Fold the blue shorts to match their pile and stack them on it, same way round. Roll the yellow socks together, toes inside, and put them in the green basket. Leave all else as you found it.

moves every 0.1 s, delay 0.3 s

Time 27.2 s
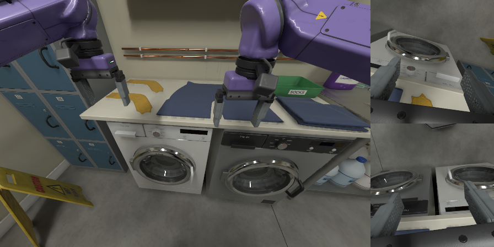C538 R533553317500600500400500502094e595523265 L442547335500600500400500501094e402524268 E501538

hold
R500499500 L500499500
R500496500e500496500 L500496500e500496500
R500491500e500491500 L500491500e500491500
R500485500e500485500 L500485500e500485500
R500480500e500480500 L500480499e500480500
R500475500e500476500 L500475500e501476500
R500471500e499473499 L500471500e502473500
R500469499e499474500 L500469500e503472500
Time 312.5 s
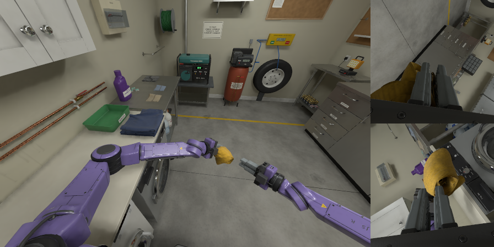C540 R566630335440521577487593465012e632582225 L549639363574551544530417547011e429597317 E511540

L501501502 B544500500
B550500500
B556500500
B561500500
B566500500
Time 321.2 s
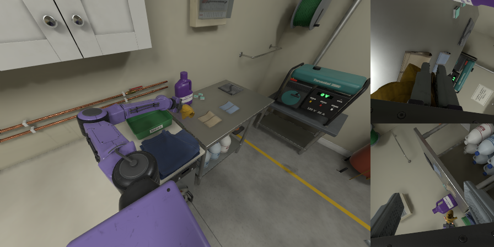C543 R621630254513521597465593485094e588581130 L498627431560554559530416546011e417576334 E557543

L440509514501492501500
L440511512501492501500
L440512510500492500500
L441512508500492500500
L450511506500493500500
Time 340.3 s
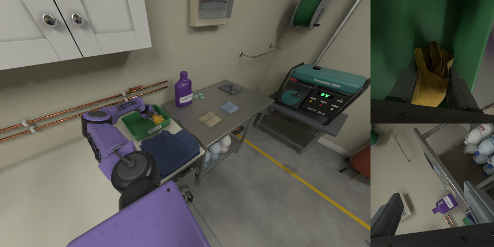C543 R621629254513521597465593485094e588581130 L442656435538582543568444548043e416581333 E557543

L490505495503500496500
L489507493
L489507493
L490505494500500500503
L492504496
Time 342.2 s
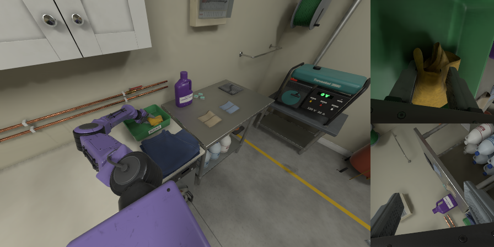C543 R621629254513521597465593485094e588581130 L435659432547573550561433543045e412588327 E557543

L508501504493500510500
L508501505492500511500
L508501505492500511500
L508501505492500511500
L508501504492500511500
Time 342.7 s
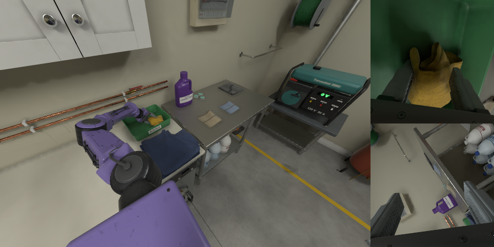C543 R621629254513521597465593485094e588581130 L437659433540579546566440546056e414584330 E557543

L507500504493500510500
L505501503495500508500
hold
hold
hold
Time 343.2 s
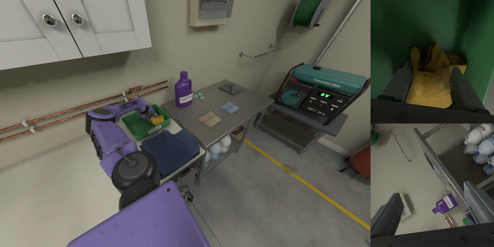C543 R621629254513521597465593485094e588581130 L440660435525591534575460552056e421578339 E557543

L500500500499500500500
L499498499499500500538
L498495498
L493490496
L490486493
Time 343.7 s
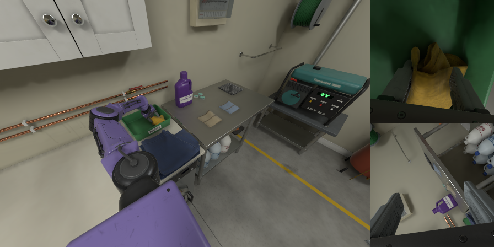C543 R621629254513521597465593485094e588581130 L441660435523592533576462553056e422578340 E557543

L486484491
L485483490
L486482490501498499500
L489480491502496498500
L491478493502495497500
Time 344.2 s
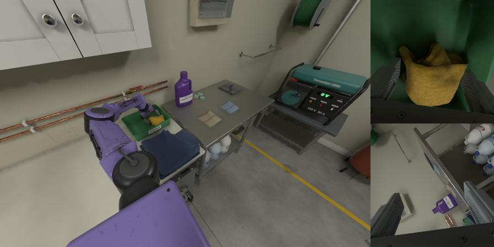C543 R621629254513521597465593485094e588581130 L437655433522592532576463553094e418577335 E557543

L492477493502494497500
L492477493502494497500
L493478493503493497500
L493478492503494497500
L494479489503494497500
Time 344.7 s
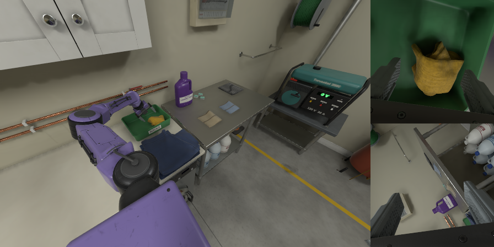C543 R621629254513521597465593485094e588581130 L432646429523590536571459557094e411574328 E557543

L494479487503494497500
L494480487502493497500
L495481488502494497500
L496484490502495498500
L497490493501497498500
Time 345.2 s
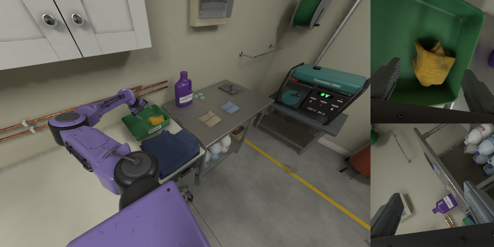C543 R621629254513521597465593485094e588581130 L429636425523587543563453562094e406570319 E557543

L498495497
hold
L500500500500500500500
hold
hold
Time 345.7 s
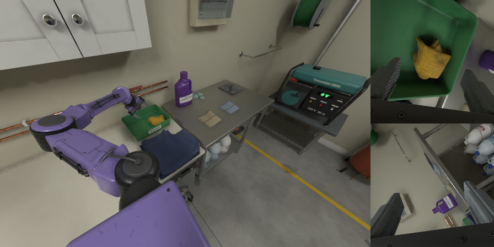C543 R621629254513521597465593485094e588581130 L428630421523586546558450565094e404568314 E557543

hold
hold
L508495499501501500500
L517489497502501499500
L530481493503502497500
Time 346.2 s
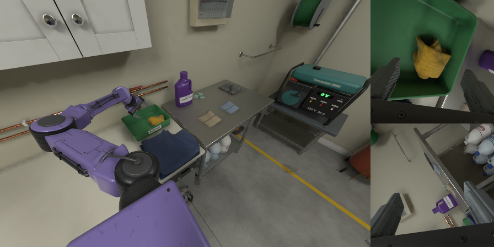C543 R621629254513521597465593485094e588581130 L428631421523586546558450564094e404568314 E557543

L538475491503503496500
L544472489504504496500
L546471490504504496500
L546472490504504496500
L546471490504505496500
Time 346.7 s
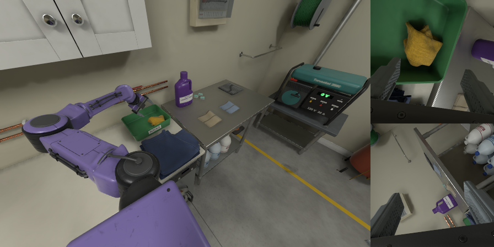C543 R621629254513521597465593485094e588581130 L438624419527583548558446561094e403566312 E557543

L546471489504505496500
L544472489504504496500
L538476491503503496500
L529482493502503497500
L517490497
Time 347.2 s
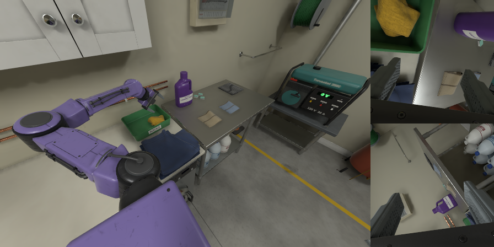C543 R621629254513521597465593485094e588581130 L461610413535578552558438553094e404561310 E557543

L507496499
hold
hold
hold
hold
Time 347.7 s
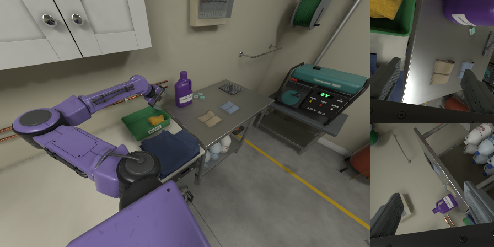C543 R621629254513521597465593485094e588581130 L468605412539576552558436550094e404560311 E557543

hold
hold
hold
hold
hold
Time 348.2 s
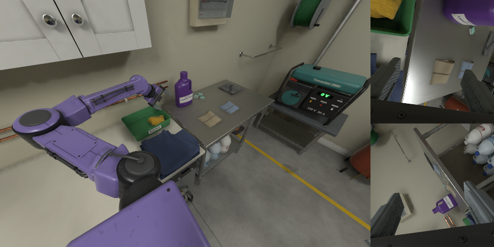C543 R621629254513521597465593485094e588581130 L468605412539576552558436550094e404560311 E557543

hold
hold
hold
hold
hold
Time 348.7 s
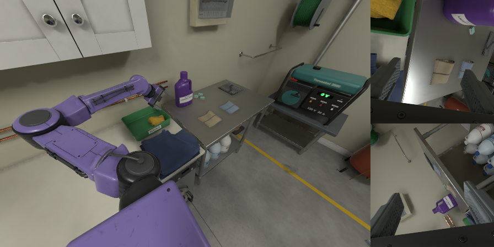C543 R621629254513521597465593485094e588581130 L468605412539576552558436550094e404560311 E557543

done
